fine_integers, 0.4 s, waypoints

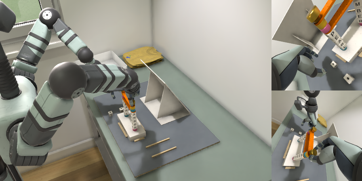R 475 -51 960, 0 1 -100, 52 86 0, 11, tips 13 23 104, 13 56 105, 5 38 55, -8 36 48. L 483 140 861, 0 1 -100, -99 14 0, 31, tips 13 -10 104, 13 -69 105, 6 -36 62, -8 -34 55. Base. Camera 187 -862 1629, 29 76 -58, 91 -40 -7
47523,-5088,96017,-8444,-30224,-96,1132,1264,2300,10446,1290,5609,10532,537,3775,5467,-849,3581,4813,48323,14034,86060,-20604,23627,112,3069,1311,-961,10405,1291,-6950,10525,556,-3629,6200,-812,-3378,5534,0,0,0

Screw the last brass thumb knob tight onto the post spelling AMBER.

47510,-5014,95939,-8445,-30233,-103,0,1336,2945,10313,1358,5030,10396,535,3743,5429,-845,3562,4783,48316,14051,86059,-20601,23624,109,3089,1317,-945,10405,1294,-6921,10525,556,-3630,6212,-810,-3378,5545,1,-13,3
